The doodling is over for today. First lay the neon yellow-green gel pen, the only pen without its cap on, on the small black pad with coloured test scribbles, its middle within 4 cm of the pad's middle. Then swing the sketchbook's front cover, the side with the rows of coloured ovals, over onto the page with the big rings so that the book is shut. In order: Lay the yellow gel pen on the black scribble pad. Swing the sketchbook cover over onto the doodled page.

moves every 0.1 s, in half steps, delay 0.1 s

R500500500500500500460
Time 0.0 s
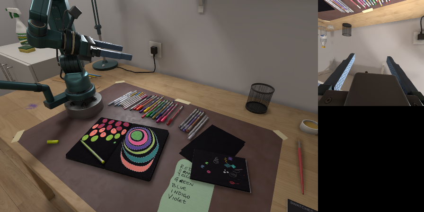C535 R472548398583533544455494589080

R498506487491510497460
R496516464476526489472
R492528440453540483500
R489538419430548481500
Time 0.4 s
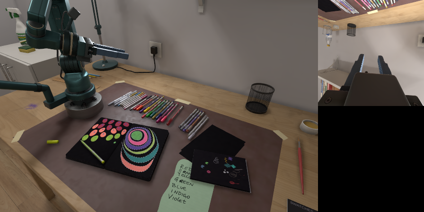C535 R471550393589533531465506593034

R488544415409544486500
R489546419397532497500
R488544426390516509500
R487538425389506520500
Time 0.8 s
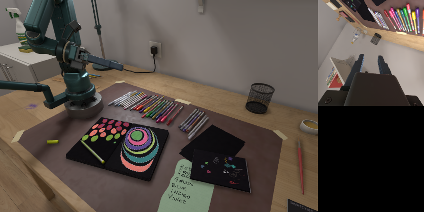C535 R470557380594535494485556581034

R482534421389500530500
R477534417393496538500
R469536414396494548500
R464540417400490553500
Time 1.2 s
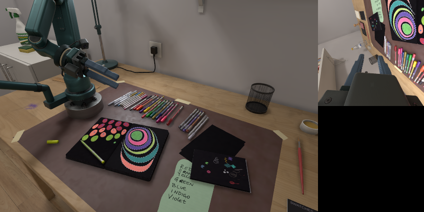C535 R467562368588540473473587542034

R457546419404488561500
R451554425409484569500
R447564434417478576500
R447572447426472582500
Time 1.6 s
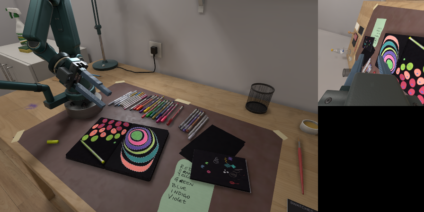C535 R460570355575548455443581491034

R450580456435462587500
R452586463443454588500
R455590465451446589500
R459594466460440588500
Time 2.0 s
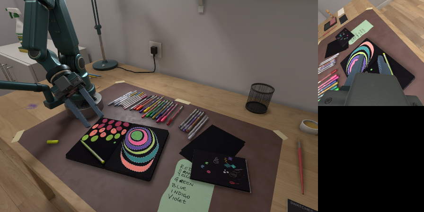C535 R452583348559563449420537453034

R466594471475446574500
R475592480495462549500
R484572490506480525500
R492544497507492511500
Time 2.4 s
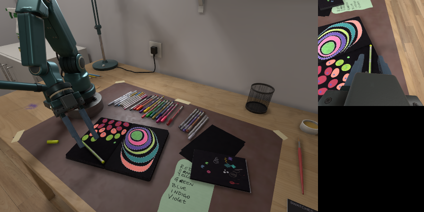C535 R446600343545578456430500428034

hold
hold
hold
R502500501
R503510503
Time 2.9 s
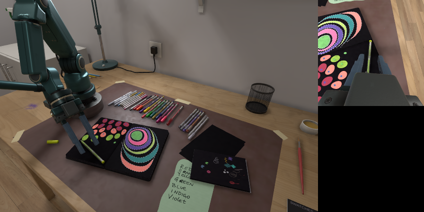C535 R446602343545579458431500428034

R505518504
R505522504
R503518503
R502512501
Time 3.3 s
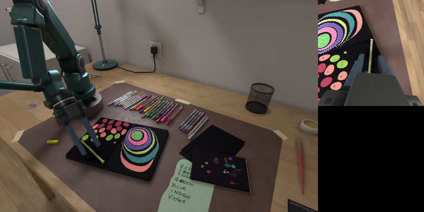C535 R447605344544579458431500428034

hold
hold
hold
hold
R500500500500500500472
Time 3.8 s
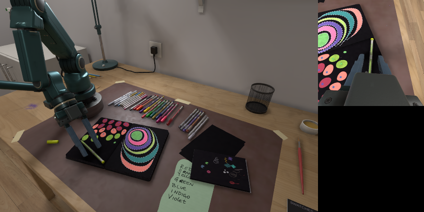C535 R447606344545579458431500428034

R499498502
R499490502
R499478502
R500458500
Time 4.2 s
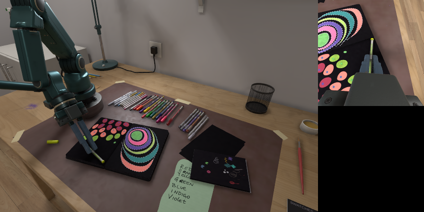C535 R447605344545579458431500428007

R501446498500500500497
R501454498500500500504
hold
R500490500
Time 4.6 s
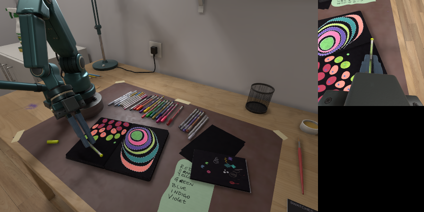C535 R447598344545579458431500427007

hold
hold
hold
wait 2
R518494496496492499500
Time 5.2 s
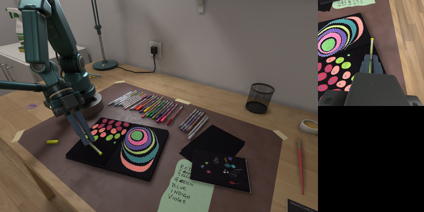C535 R447597344545579458431500428007

R543488494494482500500
R578488490497470497500
R605492487502464494500
R629498483511460493500
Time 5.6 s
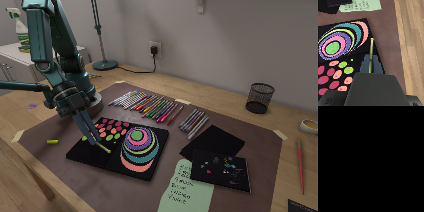C535 R454596343549578461439499421007

R645502482517462495500
R652504480519466500500
R654504479517474506500
R651504476513484511500
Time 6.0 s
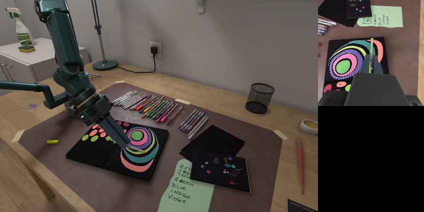C535 R477596340557580480457507410007

R652504474508494513500
R651504471502504513500
R651504469494514511500
R650504467488520504500
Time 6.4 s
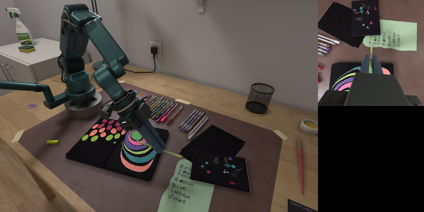C535 R505597335549586485459507409007

R646506465484526498500
R633514467484526492500
R619524471483524488500
R599534474486520484500
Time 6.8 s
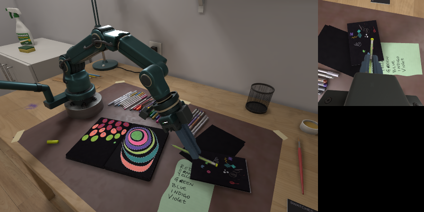C535 R527599330548583471447501415007

R570546483490512488500
R540548489495506492500
R517536493
hold
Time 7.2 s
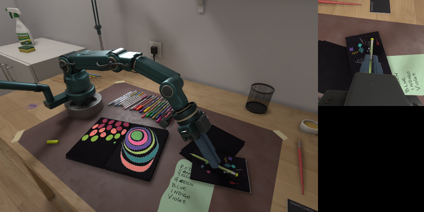C535 R536606328550579465443500418007

hold
hold
hold
R501502498500500500519
R501500498
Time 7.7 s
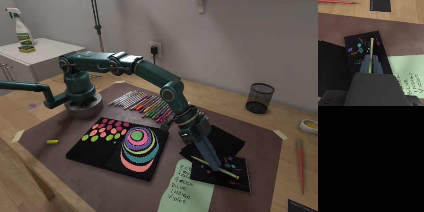C535 R537607327551579465443500418007

R501490498
R500474500
R500448500
R500430500
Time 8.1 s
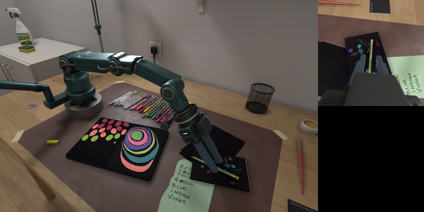C535 R537605327551579465443500418026

R500438500
hold
hold
hold
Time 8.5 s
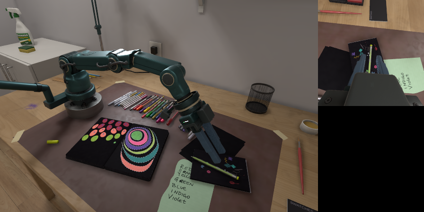C535 R537596327551579465443500418026

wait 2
R479494512503498510540
R457488525507496517540
R433486540508488526540
R417492547506480530518
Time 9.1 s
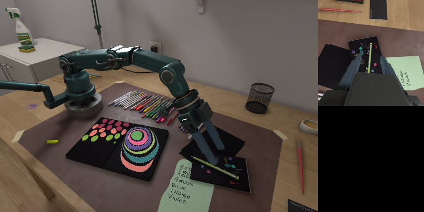C535 R533595329547582467444498417066

R407496552503474533500
R396500558500468534500
R385502565499460533500
R372504571498452535500
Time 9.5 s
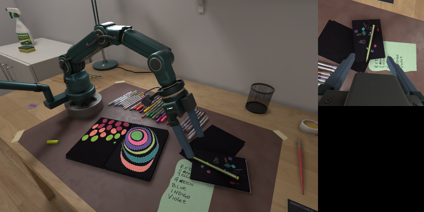C535 R518594338536590474458491410080

R364504577497446533500
R358502581495444530500
R356502582496442528500
R356508580497444526500
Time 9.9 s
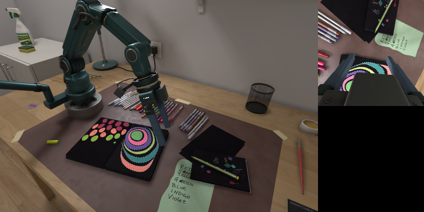C535 R499594348528594480484484403080

R359520579501448526500
R378536569505458527500
R407552552511474527500
R442552532511486523500
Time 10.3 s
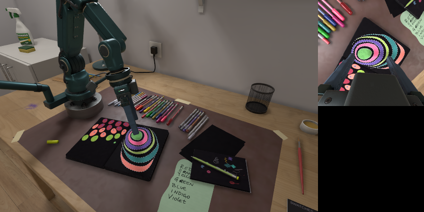C535 R474597362518598487518484403080

R470536517509496516500
hold
hold
hold
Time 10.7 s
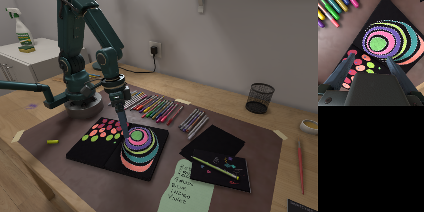C535 R469603365509599492522490403080

R497512501
R497524501
R497528501
R497524501500498500500
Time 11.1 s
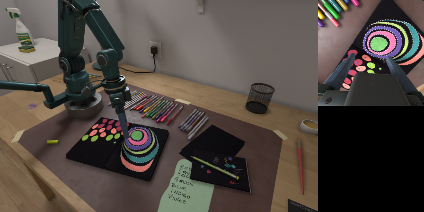C535 R469605365509599492522490403080

R492516499500494500500
R484508498500490500500
R472508496500486500500
R462508495497484501500
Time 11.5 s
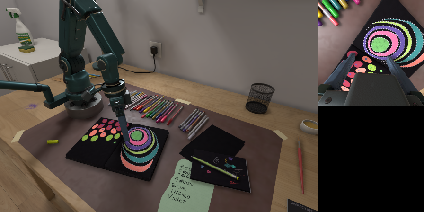C535 R468606365510599493524491403080

R456508493497482501500
R456508493497484501500
R460508492497484501500
R468504495496484501500
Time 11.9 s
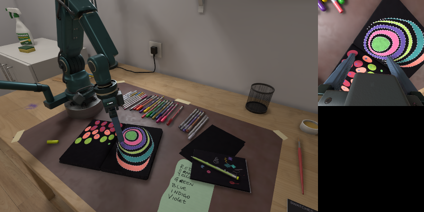C535 R462607364511599495532492406080

R478490503
R488476515
R497472533
R502480547500498500500
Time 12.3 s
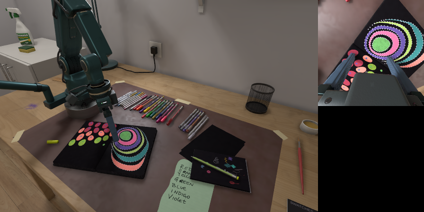C535 R458605365511599494538490408080

R502492541
R501498526
hold
hold
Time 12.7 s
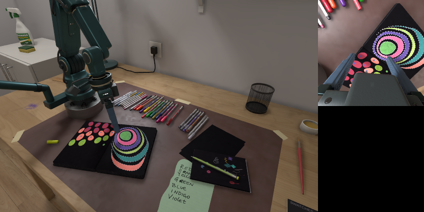C535 R458603371511599494539490408080

hold
hold
R502512501500504500500
R502524501500508500500
R501532503500508500500
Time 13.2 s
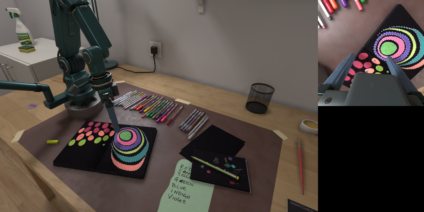C535 R459604371511599494538490408080

R499532502500506500500
R497528503504504501500
R494524504507502505500
R497516503
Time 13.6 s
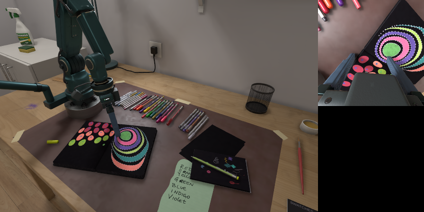C535 R459608372510599494535491407080

hold
R496516505
hold
R496516505
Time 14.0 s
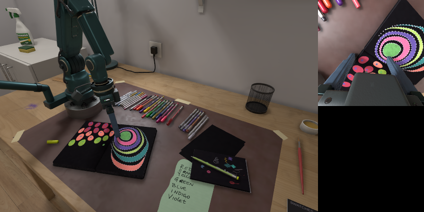C535 R459608372510599494535491407080

hold
hold
hold
R497518503508498503495
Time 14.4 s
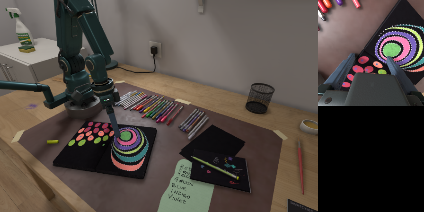C535 R459608372510599494535490407080

R497520501509496505500
hold
R500500500500500500500
R500500500500500500500
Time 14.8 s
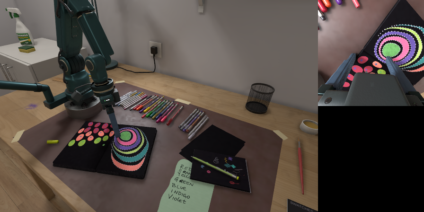C535 R459608371510599493536490407076

hold
hold
hold
R499500502502500501503
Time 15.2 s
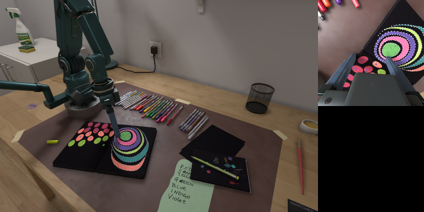C535 R459608371510599493535490407075

R499498502
R500490500
R500474500
R500460500
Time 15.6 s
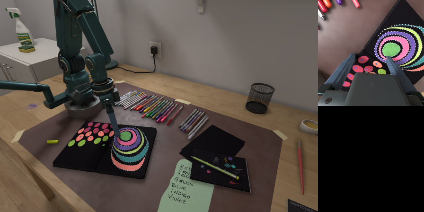C535 R458608371510599494535491407078

R500464500
hold
hold
hold
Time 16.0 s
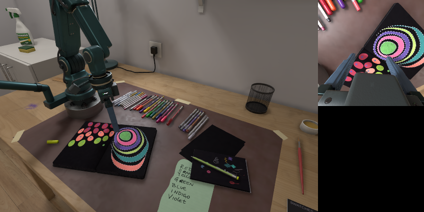C535 R459602371510599494535491407078

hold
R500502500
R499504502
hold
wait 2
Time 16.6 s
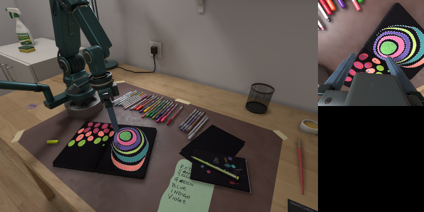C535 R458603371510599494535491407078

R500514500
R500526500
R500532500
R500530500
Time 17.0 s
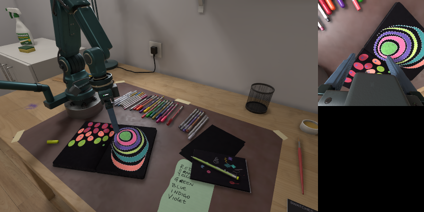C535 R458605371510599494535491407078

R497528503504500501500
R494524504508500503500
R494516504
R496516505
